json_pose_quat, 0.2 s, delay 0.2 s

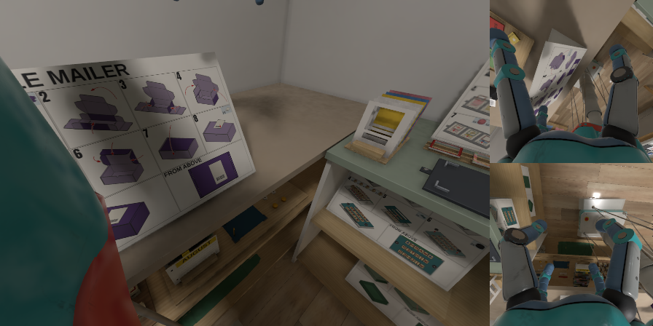R 332 -222 177, 0 1 -100, -71 71 1, 92, tips 0 -53 123, 53 0 123, 0 52 123, -53 0 123. L 389 381 353, -1 0 -100, 94 -34 -1, 126, tips 0 73 123, 95 0 110, 0 -73 123, -96 0 109. Base. Head 46 38. Camera 136 62 310, 55 57 -61, 72 -70 0
{"right": {"position": [0.332, -0.222, 0.177], "rotation": [0.000, -0.383, 0.924, 0.005], "gripper": 0.092, "thumb": [0.000, -0.053, 0.123], "index": [0.053, 0.000, 0.123], "middle": [0.000, 0.052, 0.123], "ring": [-0.053, 0.000, 0.123]}, "left": {"position": [0.389, 0.381, 0.353], "rotation": [0.001, -0.820, -0.573, 0.003], "gripper": 0.126, "thumb": [0.000, 0.073, 0.123], "index": [0.095, 0.000, 0.110], "middle": [0.000, -0.073, 0.123], "ring": [-0.096, 0.000, 0.109]}, "base": [0.000, 0.000, 0.000], "head": [0.801, 0.659]}

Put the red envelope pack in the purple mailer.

{"right": {"gripper": 0.093, "middle": [0.000, 0.053, 0.123]}, "left": {"position": [0.367, 0.465, 0.346], "rotation": [0.002, -0.813, -0.582, 0.004], "gripper": 0.118, "thumb": [0.000, 0.065, 0.124], "index": [0.096, 0.000, 0.109], "middle": [0.000, -0.064, 0.125]}}
